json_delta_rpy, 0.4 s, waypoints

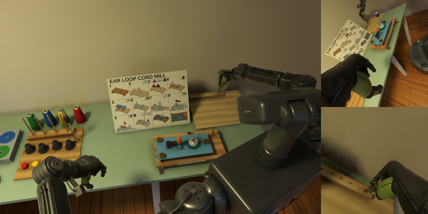R 642 -409 856, 14 12 -98, 93 -36 8, 0, tips 15 36 124, 16 53 126, 6 44 65, -10 40 58, -21 41 53. L 332 431 996, -1 -1 -100, -40 92 0, 25, tips 15 -19 125, 15 -74 125, 7 -44 74, -10 -40 66, -21 -39 60. Base. Camera -144 405 1770, 63 -32 -71, -48 -88 -3

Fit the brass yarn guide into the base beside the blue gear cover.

{"right": {"position": {"x": -0.7, "y": 2.1, "z": 27.6}, "thumb": {"thumb_x": 1.2, "thumb_y": 9.5, "thumb_z": -3.0}, "index": {"index_x": 2.0, "index_y": -10.2, "index_z": -3.1}, "middle": {"middle_x": 0.0, "middle_y": 1.0, "middle_z": -2.0}, "ring": {"ring_x": -0.2, "ring_y": 2.3, "ring_z": -1.7}, "little": {"little_x": 0.2, "little_y": 0.7, "little_z": -1.3}}, "left": {"position": {"x": -0.1, "y": 0.1, "z": 0.0}, "rotation": {"roll": -0.1, "pitch": 0.0, "yaw": 0.0}, "thumb": {"thumb_x": 0.3, "thumb_y": -0.4, "thumb_z": -0.3}, "middle": {"middle_x": 0.0, "middle_y": 0.0, "middle_z": 0.1}, "ring": {"ring_x": -0.1, "ring_y": 0.1, "ring_z": -0.8}, "little": {"little_x": -0.5, "little_y": 0.1, "little_z": -0.4}}, "base": {"forward": 0.0, "left": 0.1, "turn_left": 0.0}}
